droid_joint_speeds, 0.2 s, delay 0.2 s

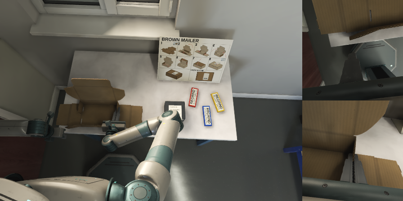R joints 51 20 -117 114 -17 -99 114, 508 -46 828, 86 1 -52, 2 -100 0, 2. L joints 54 58 -99 138 47 -76 86, 326 250 845, 0 -5 -100, 1 -100 5, 0. Torso joints 828. Base. Camera 177 -262 1969, 33 1 -94, 4 -100 0

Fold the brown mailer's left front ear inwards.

[0.00, 0.00, 0.00, 0.00, 0.00, 0.00, 0.00, 1.00, 0.10, -0.05, 0.06, -0.21, 0.19, 0.08, -0.17, 1.00, 0.000, 0.000, 0.000, 0.00]
